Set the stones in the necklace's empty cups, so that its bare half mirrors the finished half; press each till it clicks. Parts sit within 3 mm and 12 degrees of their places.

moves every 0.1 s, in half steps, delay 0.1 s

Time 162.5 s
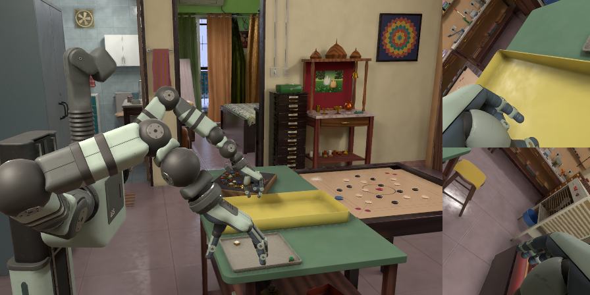C513 R506589415500600500600500498081t513490603i518589604m503590605r489590602e420548393 L529627587500600497401500514013t513479604i513443606m506464563r492466555e450533595

L529498379502540501500
L529498379501540498500
L530498377501542498500
L529498379501540498500
L529498379501540498500
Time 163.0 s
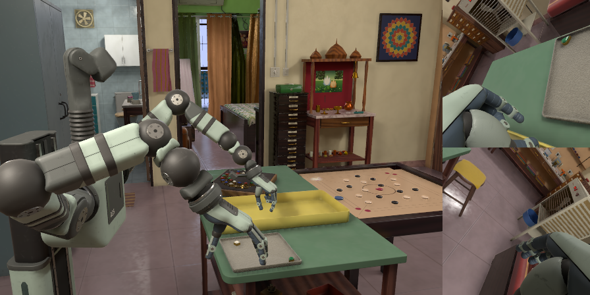C513 R506589415500600500600500498081t513490603i518589604m503590605r489590602e420548393 L536626557499600498412500547013t513479604i513443606m506464563r492466555e459536585

L529498379501540498500
L529502379501542498500
L527508385501542498500
L522516400501540498500
L518524418501538498500
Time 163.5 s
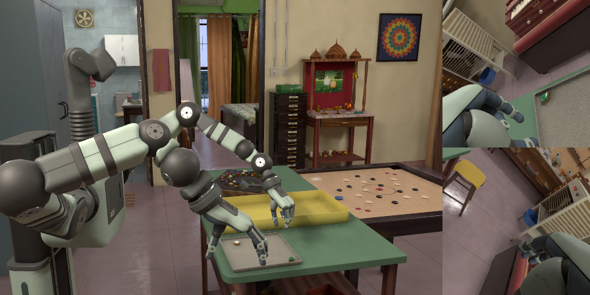C513 R506589415500600500600500498081t513490603i518589604m503590605r489590602e420548393 L545627524499600500436500577013t513479604i513443606m506464563r492466555e471546568

L512530445501534498500
L506532468501526498500
L502524488499516497500
L499514497499510497500
hold
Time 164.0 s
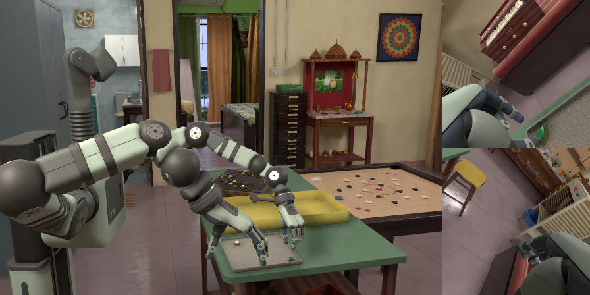C513 R506589415500600500600500498081t513490603i518589604m503590605r489590602e420548393 L548635510500600500459500591013t513479604i513443606m506464563r492466555e478560559

hold
hold
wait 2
L498500506
hold
hold
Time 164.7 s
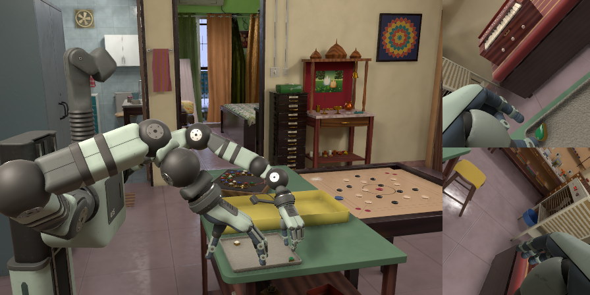C513 R506589415500600500600500498081t513490603i518589604m503590605r489590602e420548393 L548636511500600500460500592013t513479604i513443606m506464563r492466555e478561560

hold
L497510501500502500500
L497522501500504500500
L499526502
L499520502500502500500
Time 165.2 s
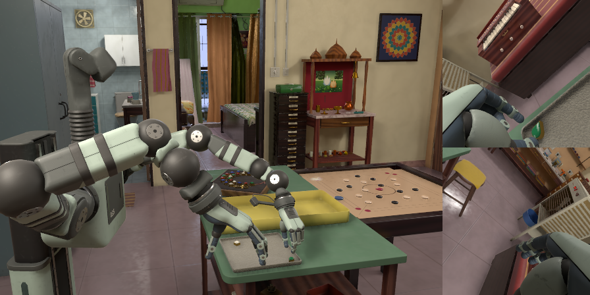C513 R506589415500600500600500498081t513490603i518589604m503590605r489590602e420548393 L548639511500600500462500593013t513479604i513443606m506464563r492466555e479564559

L497516501
L497510501
L497506503
hold
L496500507
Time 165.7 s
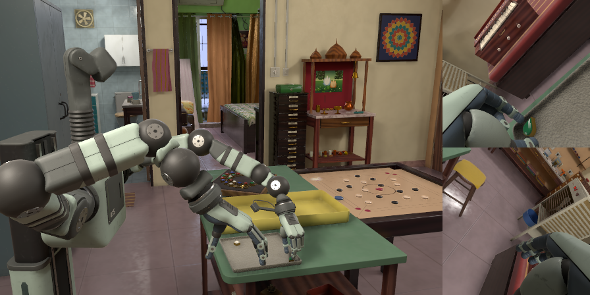C513 R506589415500600500600500498081t513490603i518589604m503590605r489590602e420548393 L548643511500600500463500593013t513479604i513443606m506464563r492466555e480566559

L495500509
L494500511
L494500513
L494500513
L494500511
